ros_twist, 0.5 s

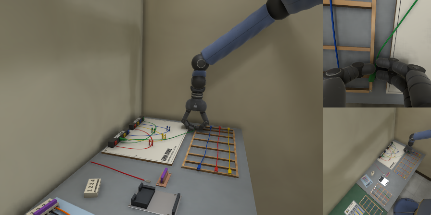R 459 -826 6, 2 0 -100, 98 -18 2, 0, tips 0 -15 157, 15 6 161, -15 8 160. Base. Camera 538 329 446, 8 -96 -27, -99 -10 4

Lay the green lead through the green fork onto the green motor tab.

twist: {linear: {x: 0.002, y: 0.000, z: 0.027}, angular: {x: 0.00, y: 0.00, z: 0.00}}
gripper: {position: 0.000}
thumb: {thumb_x: 0.000, thumb_y: 0.005, thumb_z: -0.002}
index: {index_x: 0.000, index_y: 0.000, index_z: -0.003}
middle: {middle_x: 0.000, middle_y: -0.006, middle_z: -0.002}
cmd_vel: {linear: {x: 0.000, y: 0.000}, angular: {z: 0.000}}
